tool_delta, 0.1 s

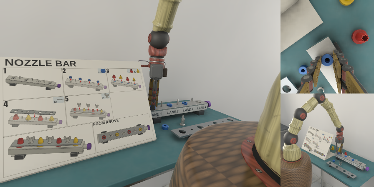R 70 208 637, 0 100 1, 4 -1 100, 26. Base. Camera 289, 1 25 97, 100 -6 0

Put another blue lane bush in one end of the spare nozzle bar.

R499497517501500500490 B500500500
